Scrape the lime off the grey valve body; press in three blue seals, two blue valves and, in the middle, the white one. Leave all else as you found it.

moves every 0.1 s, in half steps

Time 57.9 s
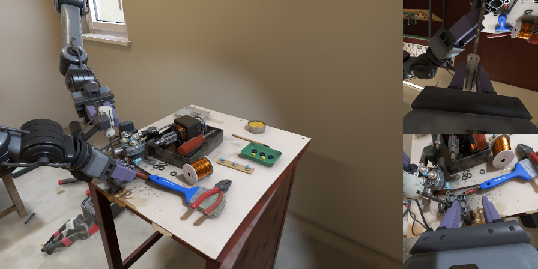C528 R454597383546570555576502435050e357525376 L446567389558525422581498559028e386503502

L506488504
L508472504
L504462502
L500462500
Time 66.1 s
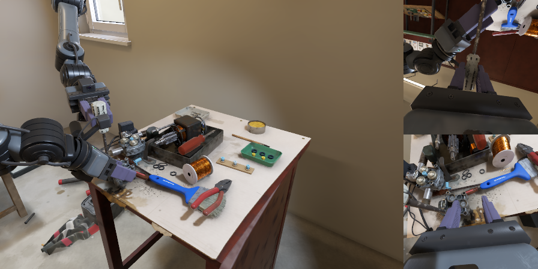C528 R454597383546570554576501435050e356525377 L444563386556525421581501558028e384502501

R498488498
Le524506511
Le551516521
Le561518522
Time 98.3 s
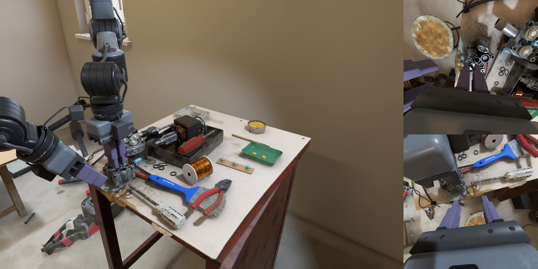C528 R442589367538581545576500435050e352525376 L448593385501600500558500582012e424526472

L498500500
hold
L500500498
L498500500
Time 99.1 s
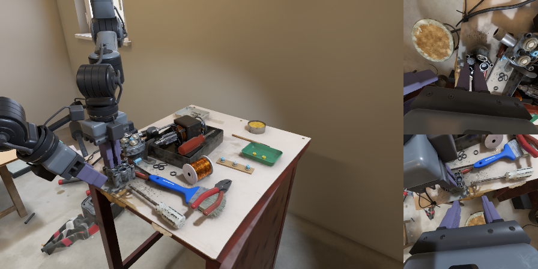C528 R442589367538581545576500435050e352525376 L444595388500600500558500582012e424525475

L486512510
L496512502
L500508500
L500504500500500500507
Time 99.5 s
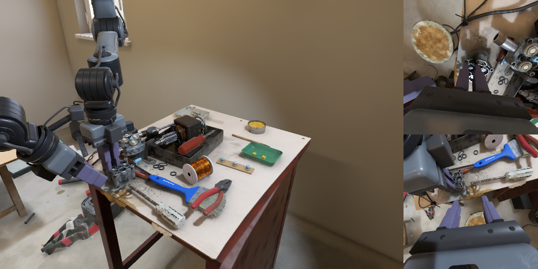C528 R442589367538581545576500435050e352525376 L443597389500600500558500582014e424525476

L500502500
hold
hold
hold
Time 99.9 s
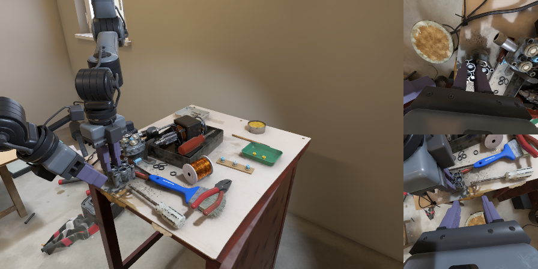C528 R442589367538581545576500435050e352525376 L443598389500600500558500581020e424525476

hold
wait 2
L500488500
L504476502
L530466501
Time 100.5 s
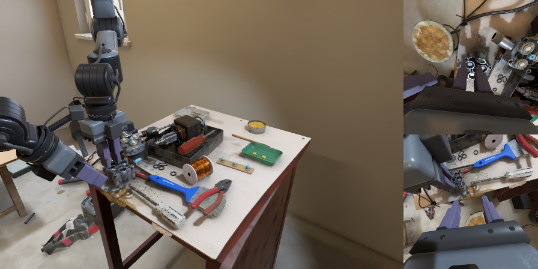C528 R442589367538581545576500435050e352525376 L444594389500600500558500581020e424525476

L560462502500498500500
L580468504500496500500
L590480508500496500500
L594486510502496500500
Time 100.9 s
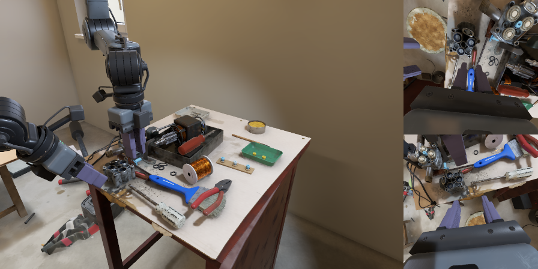C528 R442589367538581545576500435050e352525376 L462588391500600500556500583020e419526471

R500500502 L596488513502496500500
R502502512504500496500 L597496519500494500500
R505504522506500494500 L593504530500494500500
R503506528508500494500 L591506534500494498500
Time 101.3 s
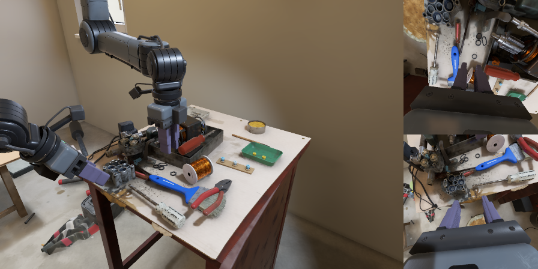C528 R443589370541578547576500435050e352525377 L483588396499600500552501585020e421527461

R503506528508500494500 L591508534500494498500
R505506526508500494500 L589512536500494500500
R505504526508500494500 L587516536500494500500
R503504524506500494500 L585526536502494498500
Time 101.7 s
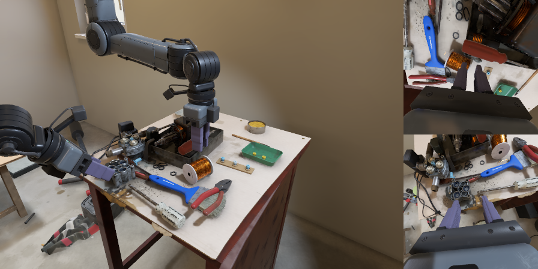C528 R444591376544573552576500435050e351524379 L503591403499600500548501588020e429527456

R503504522506500494500 L583536536
R502502516 L577538534500498498500e566492500
R502502508502500498500 L567534530500498500500
L543522521500498500500
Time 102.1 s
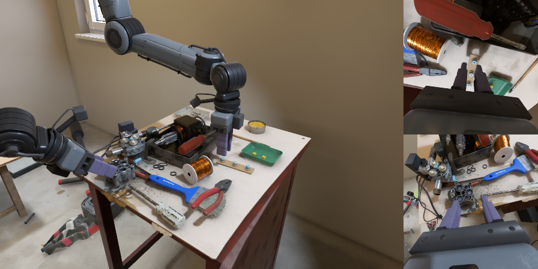C528 R444591379546571553576500435050e350524381 L519599410499600500547500588020e443525455

R498500502 L518512508
L504504502
R500500500 L502500502
hold
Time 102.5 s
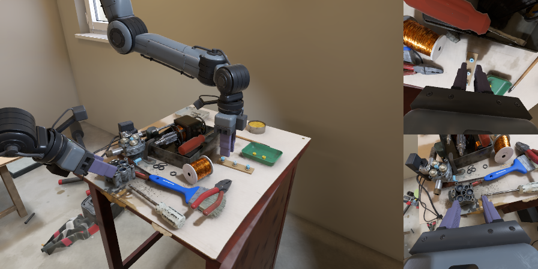C528 R444591379546571553576500435050e350524381 L520600411500600500546500589020e446525455

hold
R512504518e500502492 L492518504
R525508535502500500500e498502488 L486532508
R525512533e504502492 L490528506
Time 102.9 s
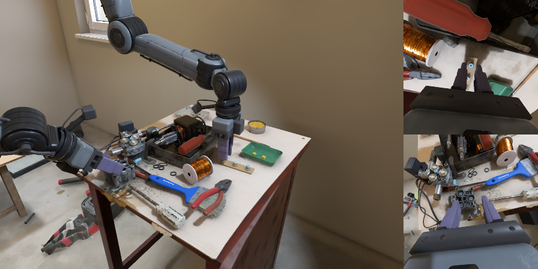C528 R448592384546570554576500435050e350524380 L518604412500600500546500589020e445525456

R519514522 L496518502
R510514510
R502516504 L500502500
R498518502
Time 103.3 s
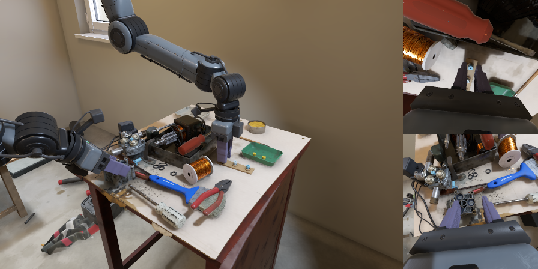C528 R450596386546570554576500435050e351524379 L518606412500600500546500589020e446525457

R500520500
R500516500
R500512500
R500512500498500500500 L500500502500500500480
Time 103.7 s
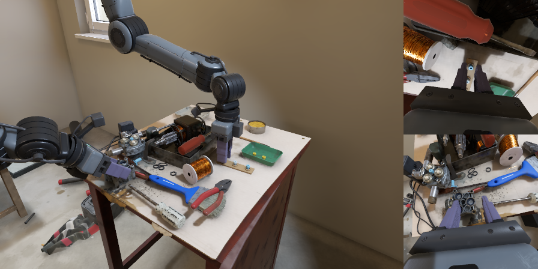C528 R450597386546570555576501435050e352524378 L518606412500600500546500589020e446524457

hold
L500500500
hold
hold
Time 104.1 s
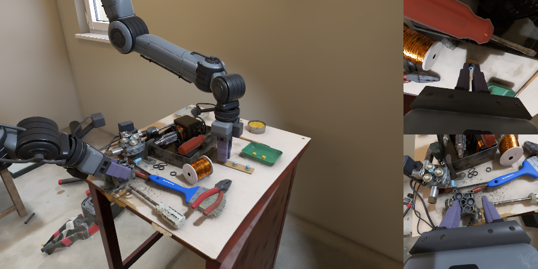C528 R450597386546570555576501435050e352524378 L518606412500600500546500589010e446524457

hold
hold
hold
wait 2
R498506500 L500484502
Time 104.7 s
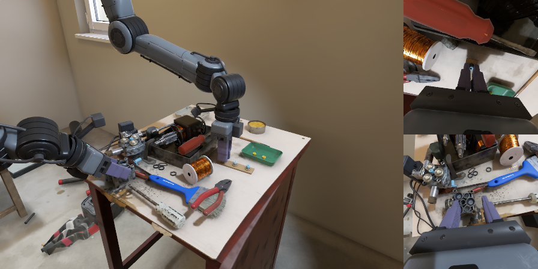C528 R450597386546570555576501435050e352524378 L518605412500600500546500589009e446524457

R498504500496500500500 L498468500
R500504500490500504500 L490462496500498500500
R500504500486500508500 L484462490
R500504500484502512500 L482464488500498500500
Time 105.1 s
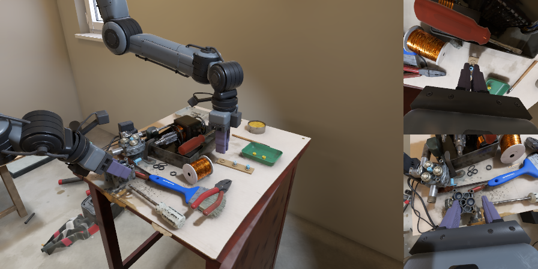C528 R450598386542576550576501436050e351524379 L516597411500600500546500589009e441525456

R498502498484502512500 L478464489500496500500
R498502500484500512500 L472470485500494500500
R500502500484500512500 L463478481500494500500
R500502500484500512500 L459480479500494502500
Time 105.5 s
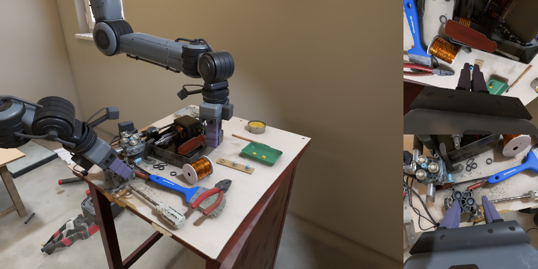C528 R450598386534585541576501435050e350524379 L509591407500600500542500591009e435526455

R498500500486500510500 L457480477500494502500
R500496500490500506500 L439482470500492500500
R500492500 L419486464500490500500
R498486500 L409492462500490500500
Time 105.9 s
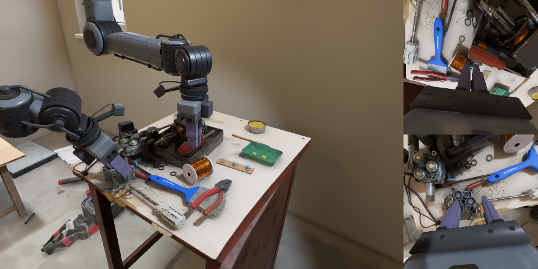C528 R449597386530588536576500435050e349524378 L494587400500600500535500593009e426527457

R498482494502500498500 L409494460500490500500
R489478462508500494500 L409498462500488500500
R476474431512500490500e512496516 L409500464500488502500
R468476419512500490500e518504492 L407510472500490502500
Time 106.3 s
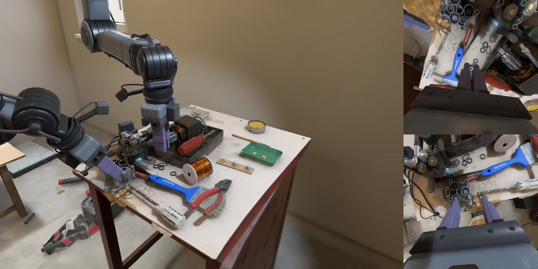C528 R446591376535584541576499435050e350523381 L473586392500600500527500596009e421526464

R470480425512500492500e526506481 L408522482500492500500
R481486454510500494500 L414530494500492500500
R493494480 L424530502498494500500
L450522503498496500500
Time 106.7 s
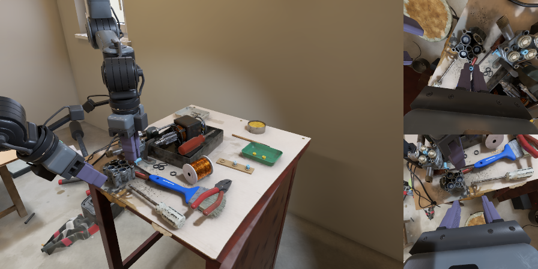C528 R442589367538581545576500435050e353524378 L455592391501600500522500598009e421525473

L476510501
hold
hold
R500500500
hold
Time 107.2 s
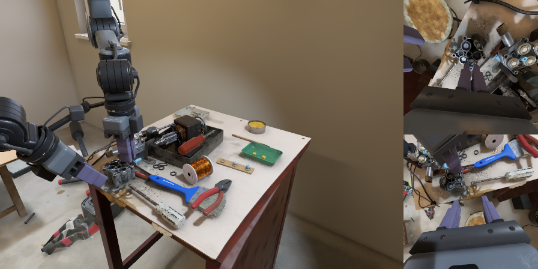C528 R442589367538581545576500435050e353524378 L454593391500600500522500598009e421525475

hold
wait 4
L500502496498500486500
L496506494493500470500
L494508502493500468500
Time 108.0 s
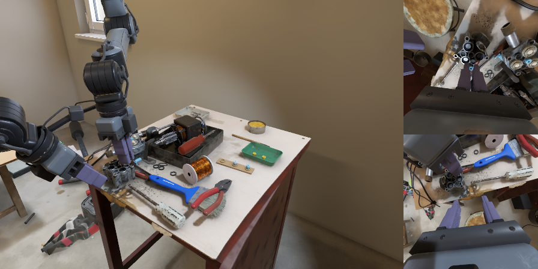C528 R442589367538581545576500435050e353524378 L453594391515599497521500598009e433524480

L492508504493500472500
L494510504495500480500
L500510506498498490500
L498508504
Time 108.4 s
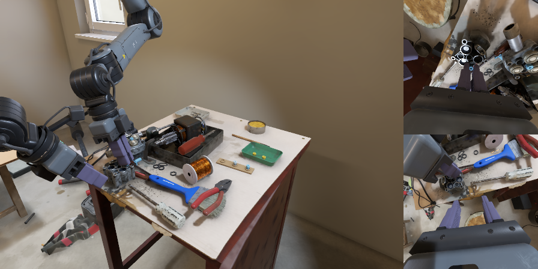C528 R442589367538581545576500435050e353524378 L452596391527596494520500598009e454519480

R498500500 L498506502
hold
L498500500
L496500500
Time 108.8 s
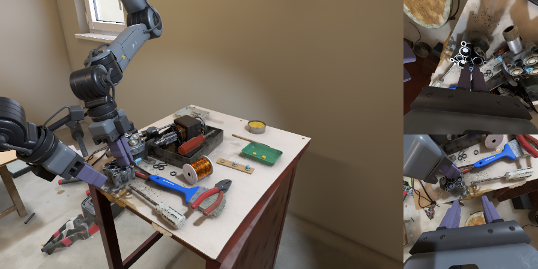C528 R442589367538581545576500435050e353524378 L452596392527596494520500598009e454519480

L498502500500500502500
L498500496502502510500
L498500496505502520500
L500502498507500528500
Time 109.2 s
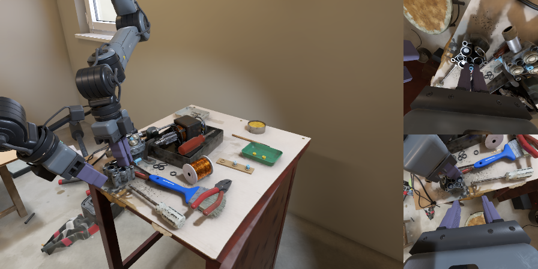C528 R442589367538581545576500435050e353524378 L452596391516599496521500598009e444522481

L504504500507498532500
L504504502507498528500
L502504504504500516500
hold
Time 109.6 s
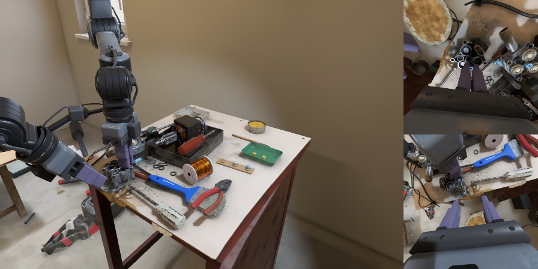C528 R442589367538581545576500435050e353524378 L452597391499600500521500598009e421525474

hold
hold
L502500500
L502502500500500500510
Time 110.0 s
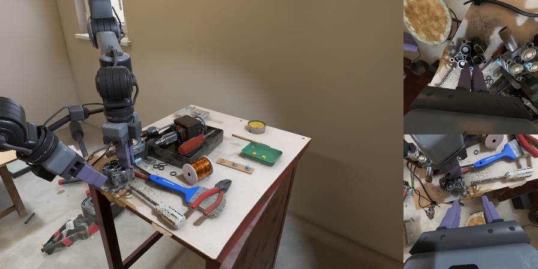C528 R442589367538581545576500435050e353524378 L452597391500600500521500598009e421525474

L502502500500500500509
hold
hold
hold
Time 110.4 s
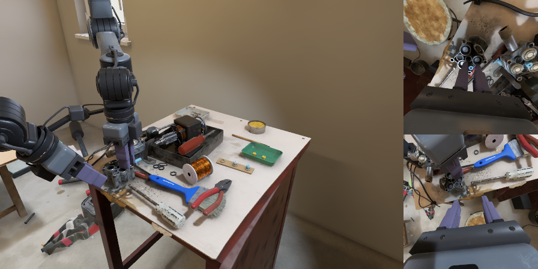C528 R442589367538581545576500435050e353524378 L453597391500600500521500598018e421525474

L500500500
L500498500
L500488500
L504476500
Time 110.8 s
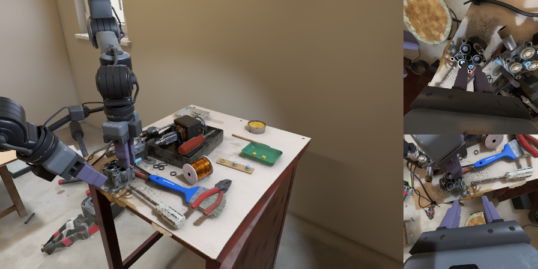C528 R442589367538581545576500435050e353524378 L453596391500600500521500598018e421525474

L530464499500508500500
L562458498500518500500
L586464498500526500500
L596476499500530500500
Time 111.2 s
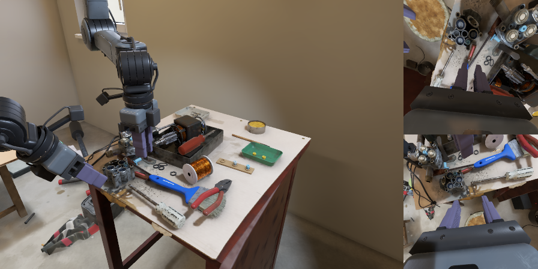C528 R442589367538581545576500435050e353524378 L467588391500600500536500593018e419526468

L600488503500528500500
R502500502 L600498507500524500500
R512502514504500498500 L602504509500524498500
R521504527508500494500e500502496 L602504511500524498500
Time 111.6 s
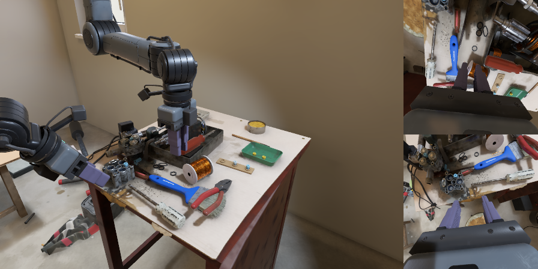C528 R444589369539579546576500435050e354524378 L490588393500600500554500584018e426527457

R525504535508500492500e492504486 L602504513500524500500
R525506533508500494500e496502492 L600506511500524500500
R525506531508500494500 L600510511500524498500
R527504533508500494500 L600514515500522498500
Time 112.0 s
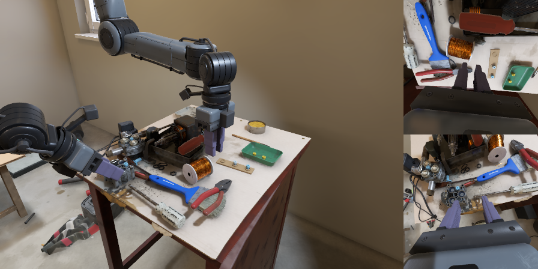C528 R450590376543574551576500435050e354525377 L512590395500600500568500573018e441525450

R523504529506500494500 L596524517500518500500e592476494
R517502524506500494500e500500496 L592534518500514500500
R512502518e498502492 L587538520500512498500
R508502510502500498500 L574538516500510498500
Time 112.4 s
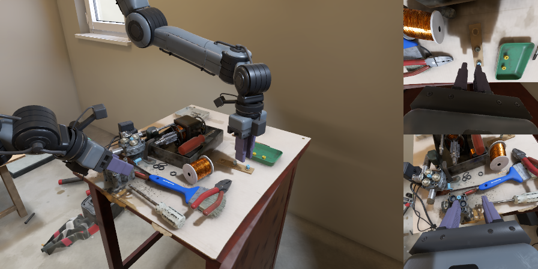C528 R453591381546571553576500435050e355525377 L532597399500600500576500565018e461519448

R504502506 L546524513
R500500502 L522510505500502500500
hold
R498500500
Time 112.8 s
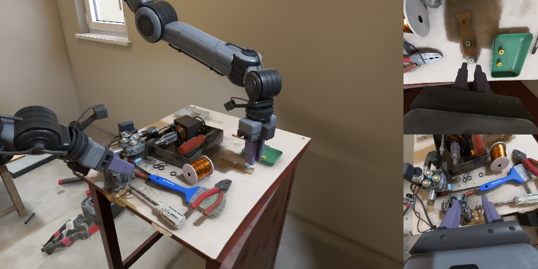C528 R453591382546571554576500435050e355525377 L537600400499600500577500564018e469515447

hold
hold
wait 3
L498502500
hold
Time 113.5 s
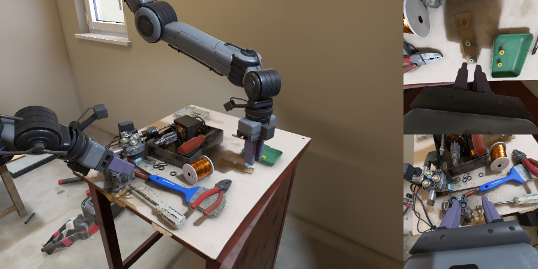C528 R454591382546571554576500435050e355525377 L537600400500600500577500564018e469515447

L500500500
hold
R502500502 L500502502
R510498516 L494518506
R521498529e504500502 L490532510
R523504531e506500496 L494528508
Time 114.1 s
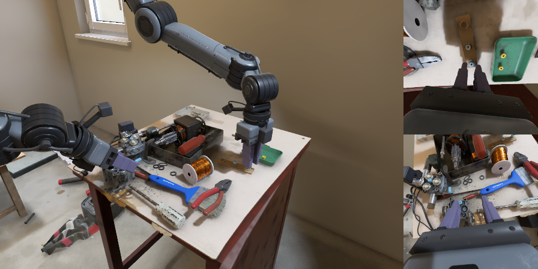C528 R456591385546571554576500435050e356525377 L536603402500600500577500564018e469515448

R519512522 L498516502
R512514512 L500506498
R504512506
R498510502
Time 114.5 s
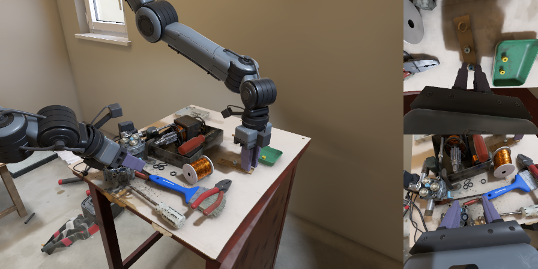C528 R459594389546571554576500435050e357525377 L535606402500600500577500564018e469514447

R496510498
R494510498
R492512498
R494512500 L498500502500500500482
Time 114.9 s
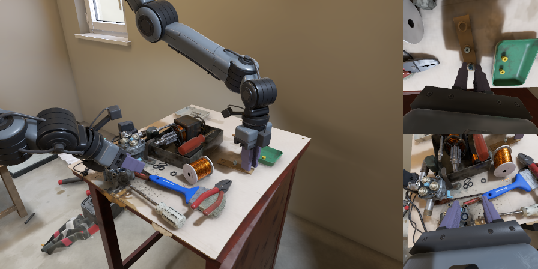C528 R458594388546570554576500435050e357525377 L536606402500600500577500564018e469514447

hold
hold
hold
hold
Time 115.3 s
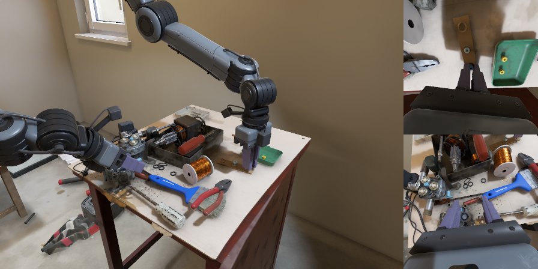C528 R458594388546570555576500435050e357525376 L536605402500600500577500564009e469514448

hold
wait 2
R498502500 L498486500
R500494500 L496468498500502500500
R500486500 L480448491500504500500
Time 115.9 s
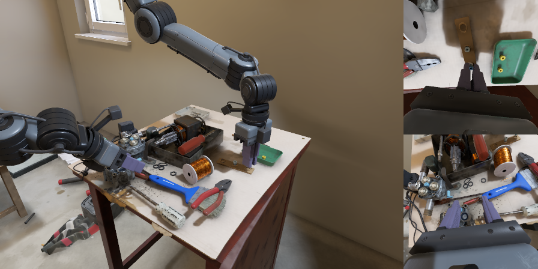C528 R458594388546570554576501435050e357525377 L535602402500600500577500563009e467516448

R498480494 L460438485500508500500
R483486476496500502500 L435448480500512500500
R469492461494500506500 L417462474500514500500
R461494451492500506500 L407472472500516502500
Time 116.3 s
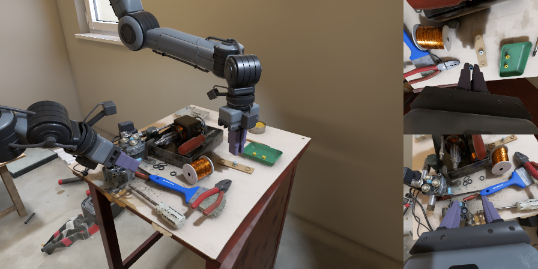C528 R455591384544573552576500435050e355525377 L522590398501600500582500557009e453522449

R461494451492500506500 L407478476500518502500
R463496453492500506500 L406486482500518500500
R465496455492500506500 L402492487502516500500
R467496457494500506500 L400496489502516502500
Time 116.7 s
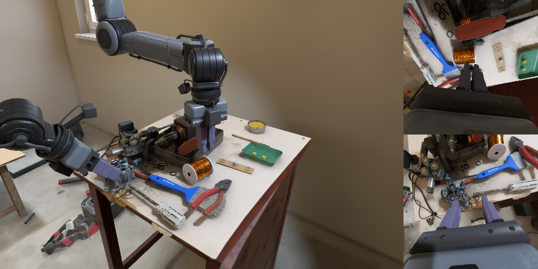C528 R447589373541578547576499435050e351525374 L501587394501600500589499546009e437526451

R473496463494500506500 L402498489500516502500
R481496474496500504500 L402498491500516502500
R488500486498500502500 L402500491500516500500
L404504487500516500500
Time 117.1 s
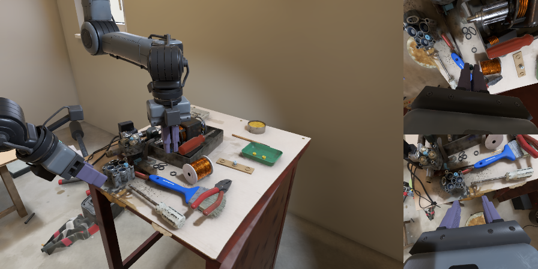C528 R442589367539580545576500435050e349525372 L479586391501600500594499534009e424527457

R500500498 L406510484500514502500
L407518480500512502500
L409526474500512500500
L415526476500510500500
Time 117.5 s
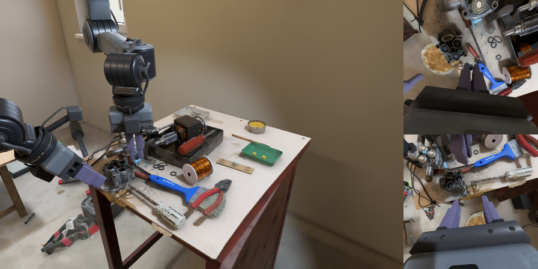C528 R442589367539581545576500435050e350525372 L458590387501600501597499525009e423526465

L425522478498508502500
L450516485
L476508493500502500500
L494502498500502500500
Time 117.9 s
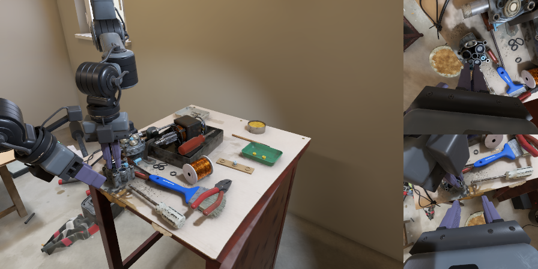C528 R442589367539581545576500435050e350525372 L446593384500600500598500521009e427526467

hold
L500500500
hold
hold
hold
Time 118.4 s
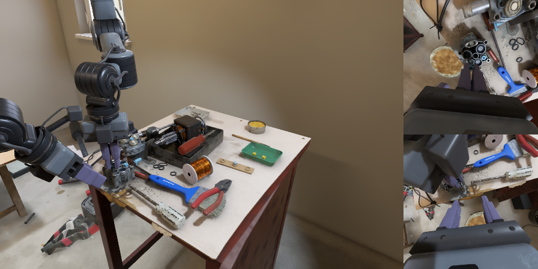C528 R442589367539581545576500435050e350525372 L446593384500600500598500520009e427526467

L502500500
hold
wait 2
L502504502484500496500
L500506504470500493500
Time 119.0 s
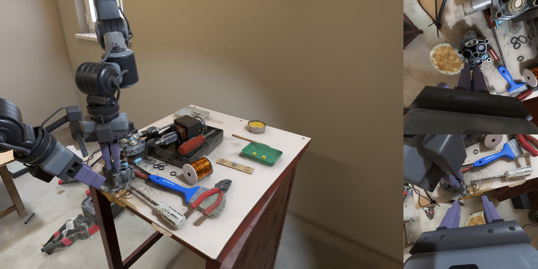C528 R442589366539581545576500435050e350525372 L447594384502600492598499520009e429526471

L500506510464502493500
L498508508466502495500e596462579
L496508506478500497500e563472546
L498508502
